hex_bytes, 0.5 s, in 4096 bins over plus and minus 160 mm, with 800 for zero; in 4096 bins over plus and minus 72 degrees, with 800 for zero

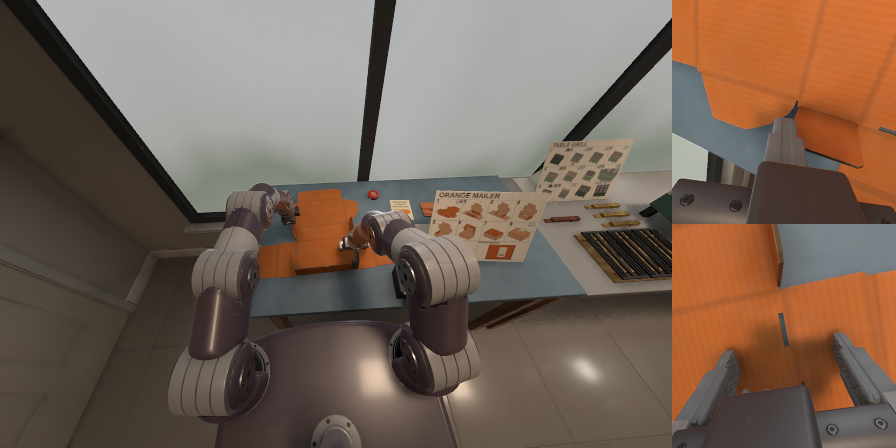R 72 840 513, -4 93 37, 99 0 11, 94. L -192 781 619, 1 94 35, 13 34 -93, 0. Base. Camera 859, 0 80 61, 100 0 0

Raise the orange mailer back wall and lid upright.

8008008008008008000008069D462F7C97F97FDFFF800800800
